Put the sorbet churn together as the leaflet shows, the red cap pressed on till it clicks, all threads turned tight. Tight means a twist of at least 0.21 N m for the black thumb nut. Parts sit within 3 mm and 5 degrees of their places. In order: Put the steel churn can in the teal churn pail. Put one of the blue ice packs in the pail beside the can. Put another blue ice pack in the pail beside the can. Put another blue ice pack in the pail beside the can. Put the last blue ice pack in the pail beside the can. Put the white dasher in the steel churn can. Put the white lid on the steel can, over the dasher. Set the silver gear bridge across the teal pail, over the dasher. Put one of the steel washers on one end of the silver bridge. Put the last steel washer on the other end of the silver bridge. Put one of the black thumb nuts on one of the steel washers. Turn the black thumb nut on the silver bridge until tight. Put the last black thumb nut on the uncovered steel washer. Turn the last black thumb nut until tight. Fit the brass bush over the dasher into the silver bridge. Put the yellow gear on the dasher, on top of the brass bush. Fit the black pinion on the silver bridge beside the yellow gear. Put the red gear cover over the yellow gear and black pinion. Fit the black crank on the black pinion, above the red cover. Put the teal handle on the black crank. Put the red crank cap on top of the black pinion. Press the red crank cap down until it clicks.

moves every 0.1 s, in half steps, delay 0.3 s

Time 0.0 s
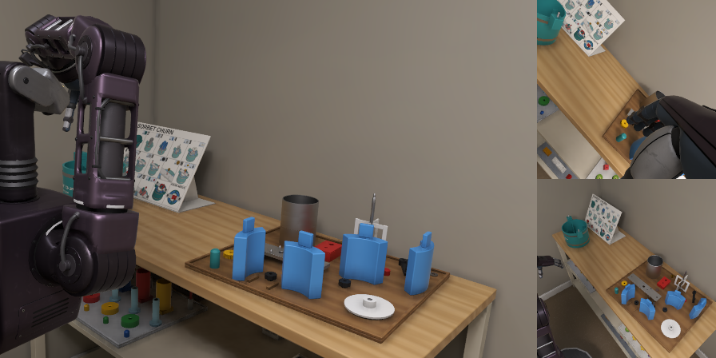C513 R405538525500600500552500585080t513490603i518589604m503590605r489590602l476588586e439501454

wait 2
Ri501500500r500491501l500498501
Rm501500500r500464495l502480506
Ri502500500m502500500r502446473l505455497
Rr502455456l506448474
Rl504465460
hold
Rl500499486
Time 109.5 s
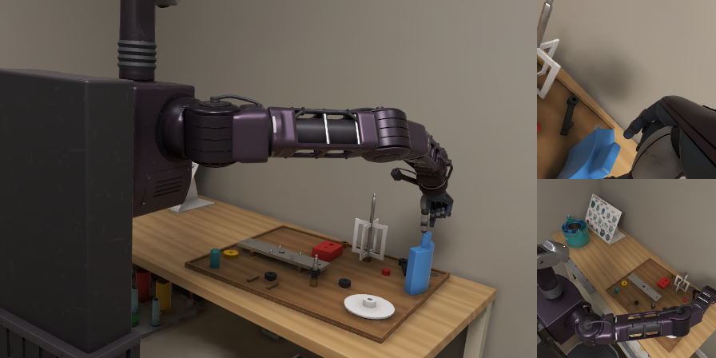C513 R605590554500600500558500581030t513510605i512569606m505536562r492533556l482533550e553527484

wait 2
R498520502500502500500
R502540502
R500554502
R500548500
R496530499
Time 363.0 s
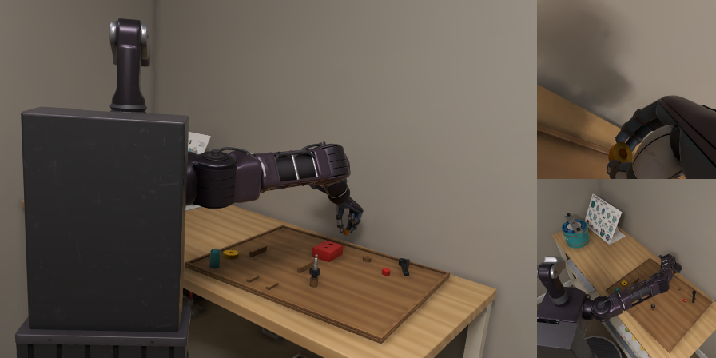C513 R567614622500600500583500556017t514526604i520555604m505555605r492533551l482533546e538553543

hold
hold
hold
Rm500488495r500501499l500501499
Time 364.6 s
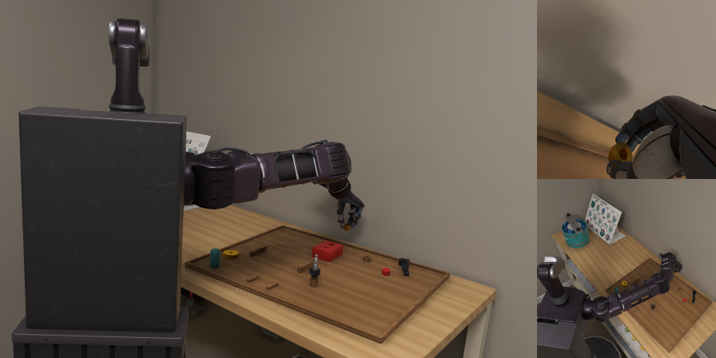C513 R567613620500600500584500555016t514526604i519555604m505555606r491536547l482535543e536552542

R498500500 B509540471
B510544467
B512549463
B513554459
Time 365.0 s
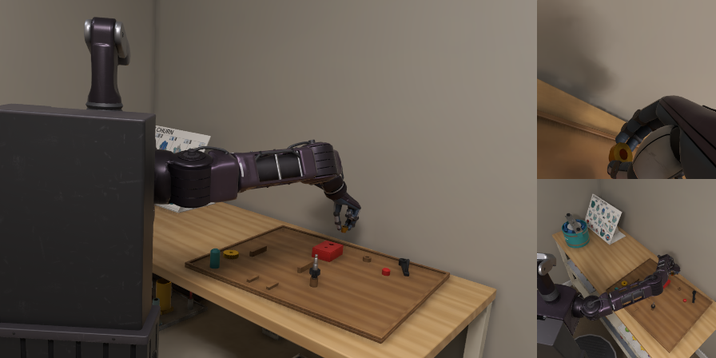C513 R563613613500600500588500548016t513526604i519554604m505555606r491536547l482535543e526552536

B514558456
B514561454
B516565451
B517568449
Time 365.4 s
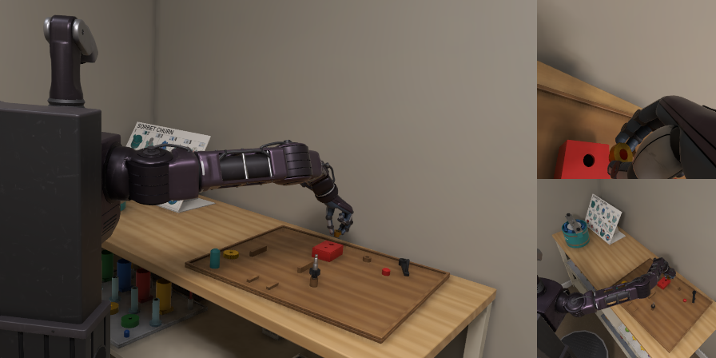C513 R555613601500600500593500538016t513526604i519554604m505555606r491536547l482535543e510552530

B517570447
B517571446
B518571446
B518572445
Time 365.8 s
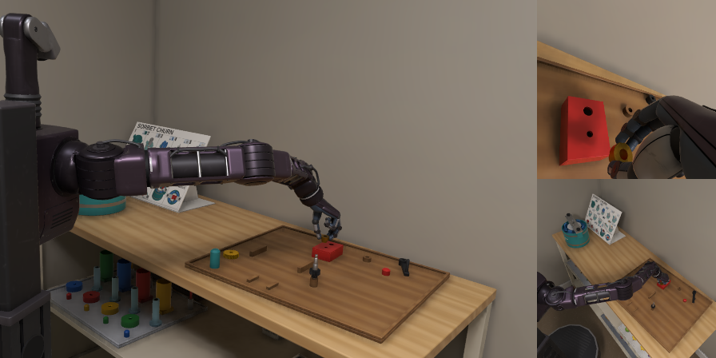C513 R543613588500600500597500523016t513526604i519554604m505555606r491536547l482535543e489552524

B518573445
B518572446
B518571446
B518570447
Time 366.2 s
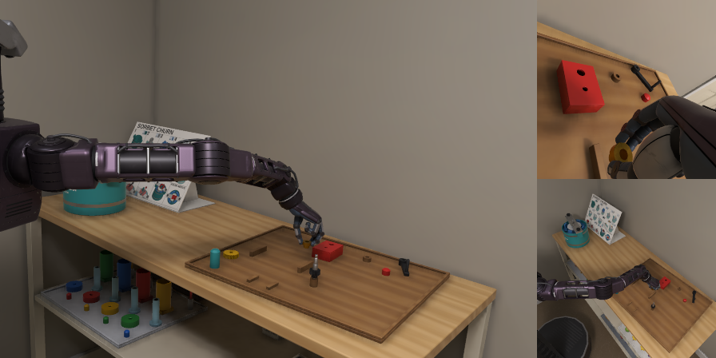C513 R529613575500600500600500507016t513526604i519554604m505555606r491536547l482535543e465552521

B516566450
B515563452
B514560455
B514557458
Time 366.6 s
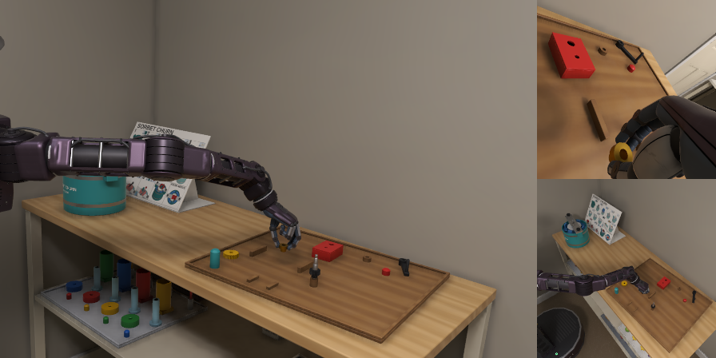C513 R514613566500600500600500492016t513526604i519554604m505555606r491536547l482535543e442552522

Rt498514495i500497499m500487494 B513552461
B511547464
B509542467
B508537472
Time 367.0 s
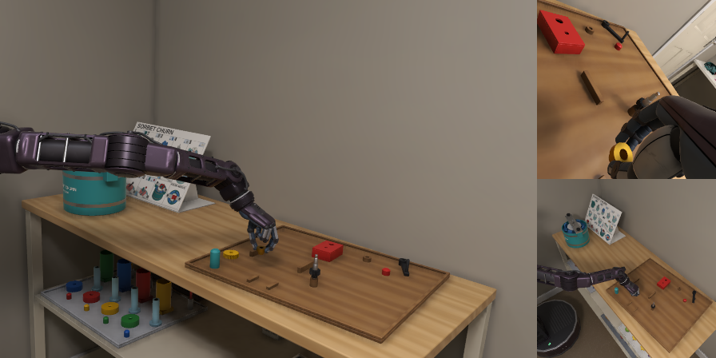C513 R500613560500600500598500479016t512526604i519554604m505555606r491536547l482535543e423552526

B507532476
Rt501516495i499498500 B506526481
B504520485
B503513490
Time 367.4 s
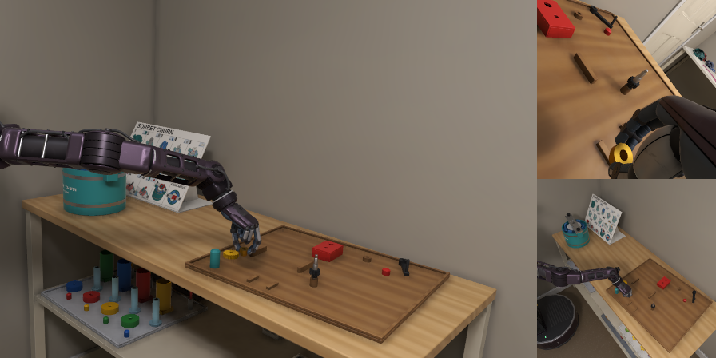C513 R491613557500600500596500471017t511525604i520554604m506555605r491536547l482535543e411552530

B501506495
hold
hold
hold
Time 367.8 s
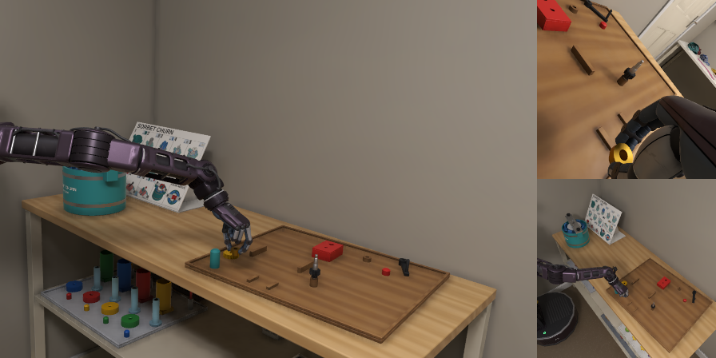C513 R487613556500600500595500467017t512525604i519554604m506555605r491536547l482535543e407552531

hold
R477490522500492500500
R455482542500482500500
R432472566500472498500
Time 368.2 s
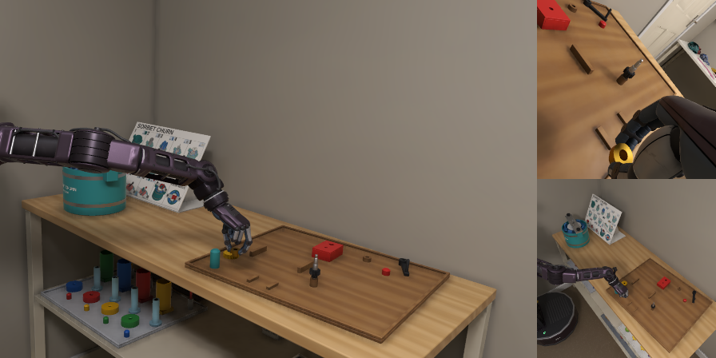C513 R487613556500600500595500468017t512525604i519554604m506555605r491536547l482535543e407552531

R415466583500464498500
R404462596502460500500e487480471
R399460601502458502500
R396460604502456502500
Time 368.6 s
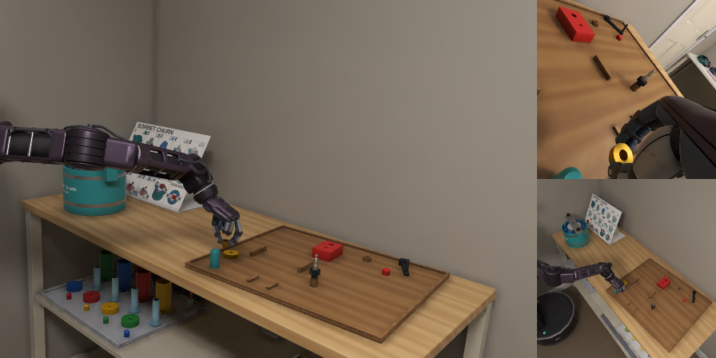C513 R476609567501600500599499484017t512525604i519554604m506555605r491536547l482535543e404550525

R396460604500456500500
R394460604500456500500t502516495e503476517
R396460604500456500500
R396460604502456500500
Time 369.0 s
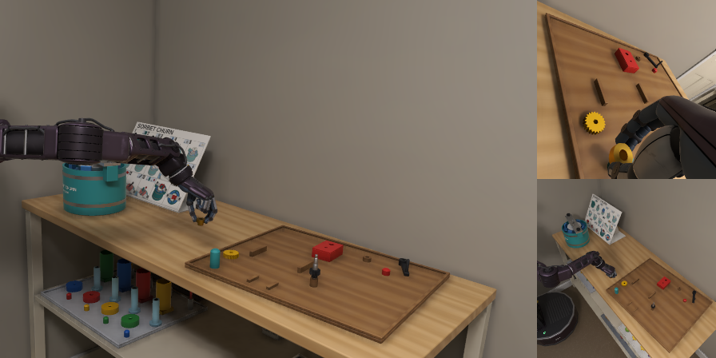C513 R457601587501600500599499512017t512525604i519554604m506555605r491536547l482535543e403546523

R396460604502456500500
R394460604500456500500e510468555
R396460604500456500500e508464563
R396458604500456500500e505462570
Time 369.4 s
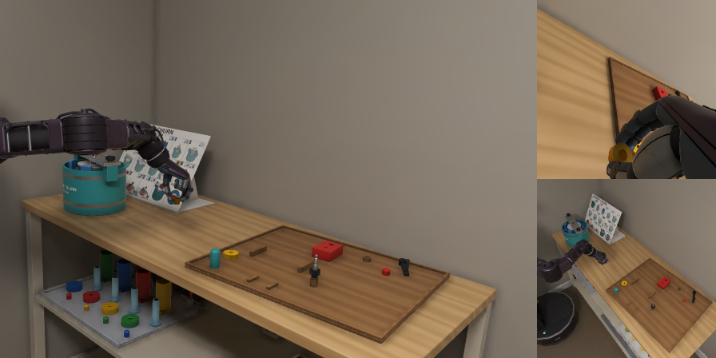C513 R437594607502600501592498540017t513525604i519554605m506554605r491536547l482535543e405542529

R396460604500456500500e502464576
R399460603500456500500e499466581
R399460603502456500500e494468584
R397460602502456500500e487466587
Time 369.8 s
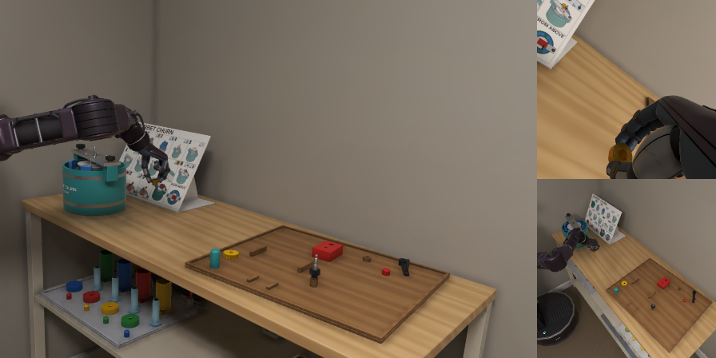C513 R417586627502600501576498565017t513525604i519554605m506554605r491536547l482535543e406534543

R396460604500456498500
R397460602500456498500
R397460602500456498500t499516495
R399460601502458500500e465484595
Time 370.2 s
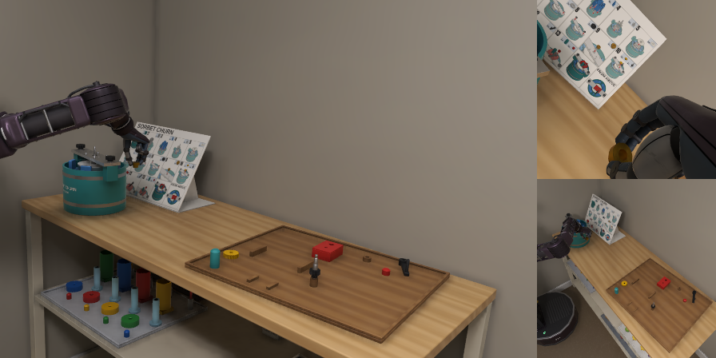C513 R398578647502600502553497584017t513525604i519554605m506554605r491536547l482535543e403527561

R397460602502458498500e457486598
R397460602502456498500e451490596
R397462600500456498500
R402474599500458498500
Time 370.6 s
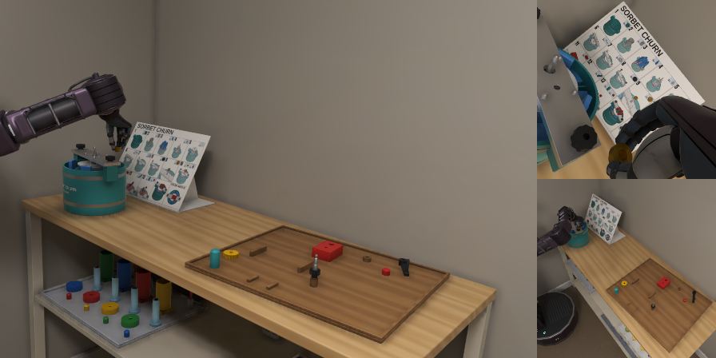C513 R378571667502600502527497596017t513525604i519554605m506555605r491536547l482535543e397524580

R409492591500462498500
R437520563502474498500
R468540530502488500500
R493534507502496500500
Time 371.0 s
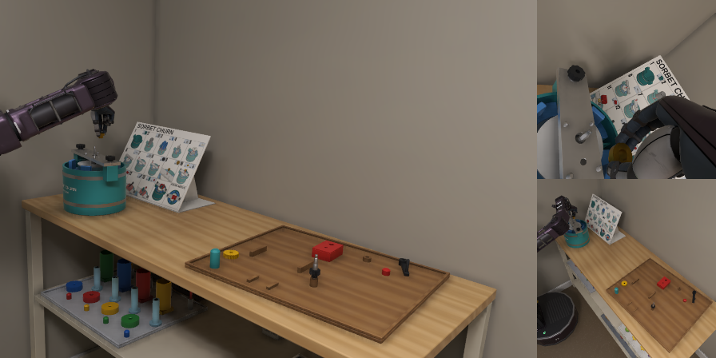C513 R359566686503600503499498600017t513525604i519554605m506555605r491536547l482535543e385526600

hold
hold
R498500500
hold
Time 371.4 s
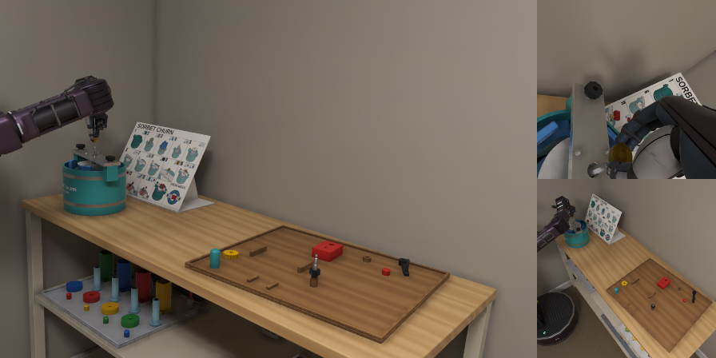C513 R355571690502600503492497600017t513525604i519554605m506555605r491536547l482535543e384530604

R498500500
hold
R498500498
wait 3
R500514500497500504500e500504500
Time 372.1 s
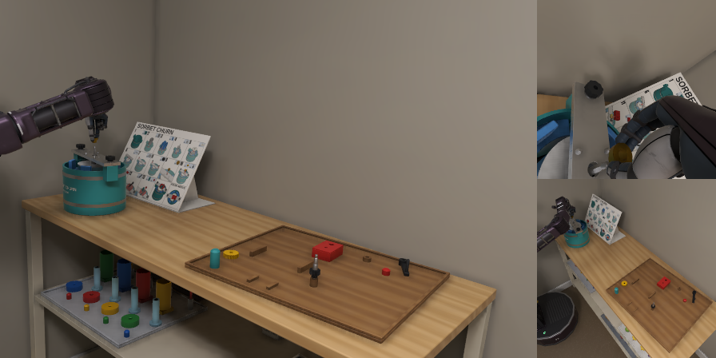C513 R355572690502600504493497600017t513525604i519554605m506555605r491536547l482535543e384530604

R502526500497500507500
R502528500
R500522500
R498518498
R496516497t498515495i500498499
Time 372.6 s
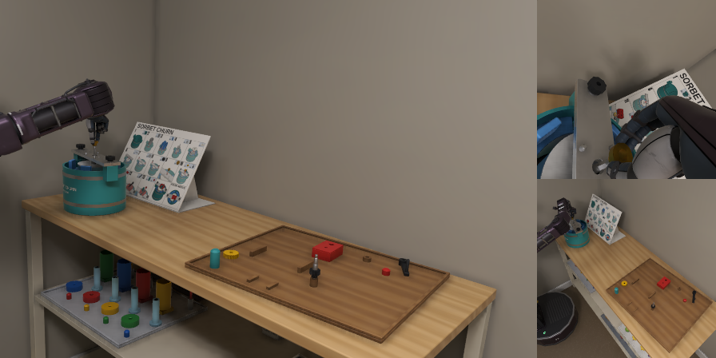C513 R356576690499600502493498600017t513525604i519554605m506555605r491536547l482535543e384532604

R496510499
R498506500
hold
hold
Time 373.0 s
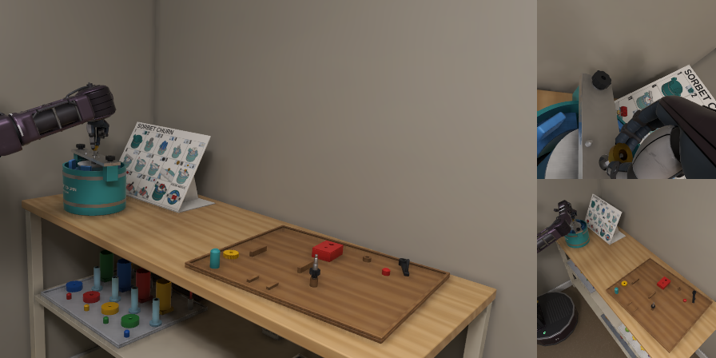C513 R356579690499600502493498600017t512525604i519554604m506555605r491536547l482535543e385534604

R498498500
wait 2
R496508501498500498500
R496518501499500496500
R496524501501500496500
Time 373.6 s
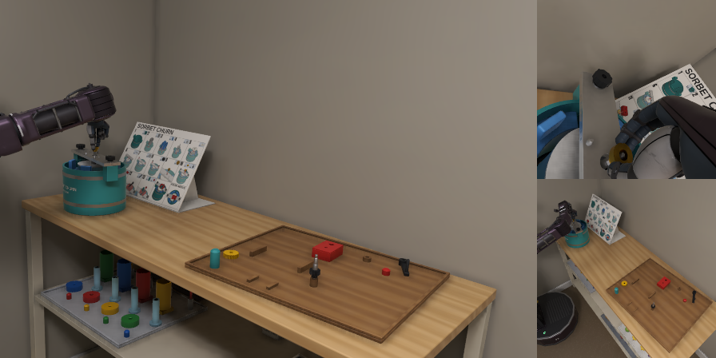C513 R356579690499600502493498600017t512525604i519554604m506555605r491536547l482535543e385534604

R496520499
R496514499t500516495
R496510499
R498506500
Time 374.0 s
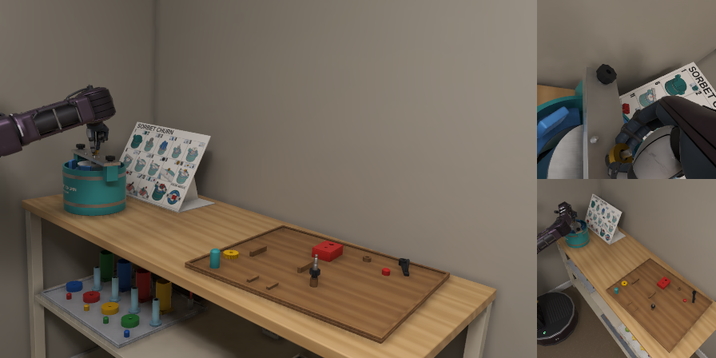C513 R356583690501600502493498600017t512525604i519554604m506555605r491536547l482535543e385535605

hold
hold
Rt500508498i500499500m499494498
Rt500499500i500499500m500499500
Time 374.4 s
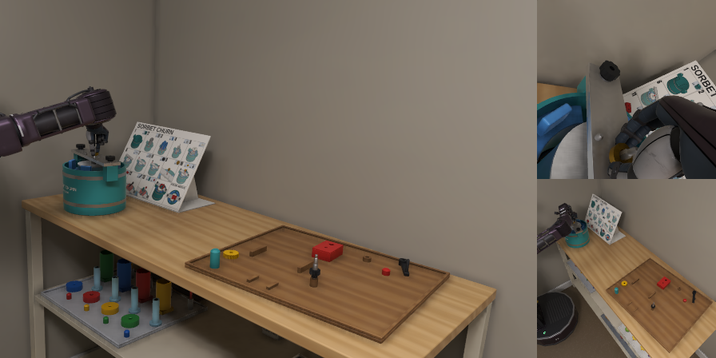C513 R356584690501600502493498600017t512525604i519554604m506555605r491536547l482535543e385536605

Rt500498500i500502500m500502500
Rt500496500i500504500m501504500
Rt500493500i500508500m500506499r500500501l500500501
Rt500492500i500507501m500506499r501497503l500500503
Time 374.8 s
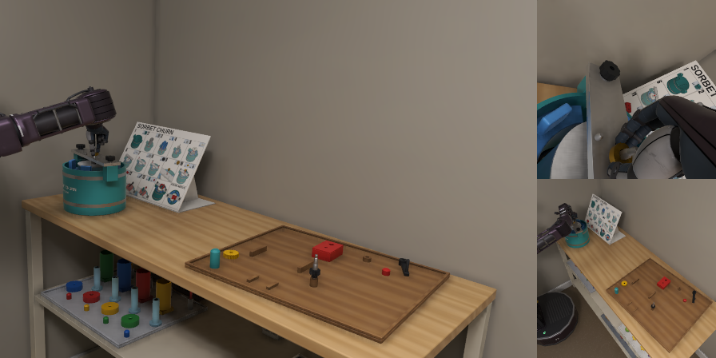C513 R356584690501600502493498600019t512523604i519554604m506556606r491536547l482535543e385536605

Rt500493500i500503501m499506500r500499505l500499503
Rm499506500r500499503l501498505
R498490502t501500500m499505501r500500502l501498503
R498470502t500501500m500505501r500500502
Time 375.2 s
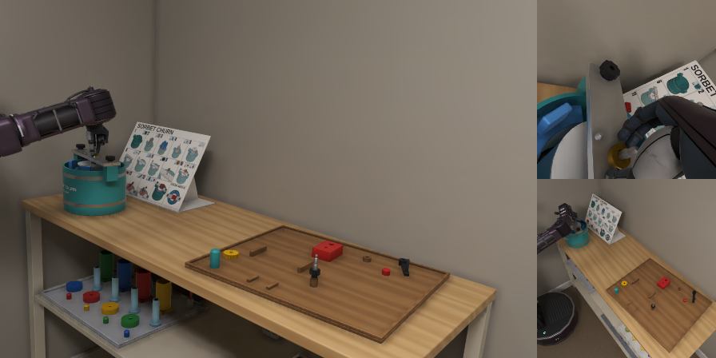C513 R356584690501600502493498600032t512516604i519562605m506560604r492534550l482535545e385536605

R496454501t500502500m500502501l500500501
R496448499m501498500r500500502l500500502e491468496
R496460497r500500502e493474497
R498478500i501501500m500497500
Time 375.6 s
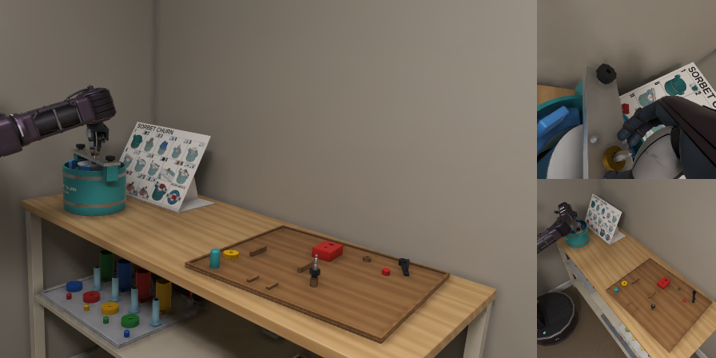C513 R356580690501600502493498600034t512516604i519561605m505565605r492534553l482533548e385534604

R498494500r500500502
Rr500500501
hold
R498496498t500493500i500506500m500506500
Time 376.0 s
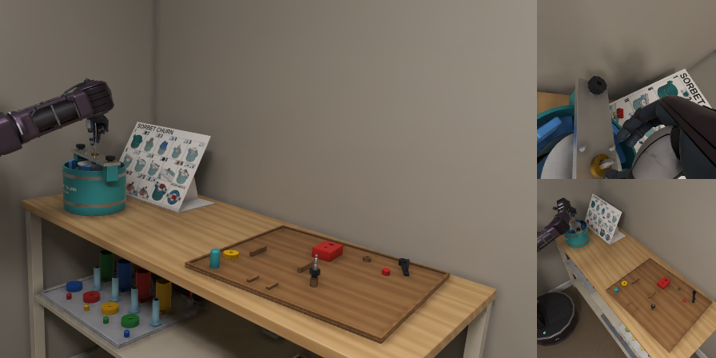C513 R356575690501600502493498600032t512517604i520562605m505562605r492534555l482533550e384531604

R505476493500502500500t500489500i500511500m500511500
R520460481500506500500
R553472457500516500500
R585500431500526500500
R604524416500532500500e562496410
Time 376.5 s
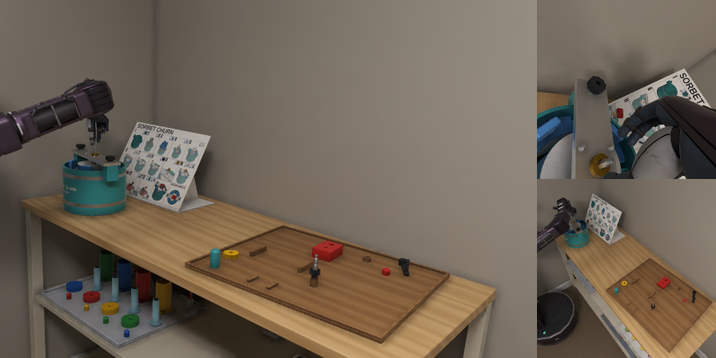C513 R357572689501600502493498600046t512510604i520569605m505569605r492534555l482533550e384529602

R609532411500532502500e559500407
R609534411498532502500
R608534413498532500500
R608536413498534500500
